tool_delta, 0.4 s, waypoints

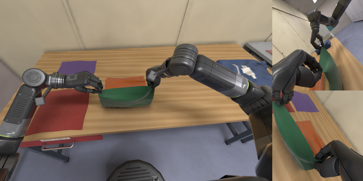R 79 408 356, 4 100 -5, -54 6 84, 0, tips 14 47 121, 21 56 126, 4 53 124, -13 50 122, -28 52 109. L -170 410 331, 55 83 11, -81 56 -16, 0, tips 15 -46 121, 22 -57 125, 4 -55 124, -13 -51 122, -28 -53 110. Base. Head -6 49. Camera 1389, 0 77 63, 100 0 0

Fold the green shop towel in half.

R524455533510499493501t503513494i499487495m501497499r500500500l500500500 L553522522497501500500t502488495i498513495m500503499r500500500l500499500 B500500500
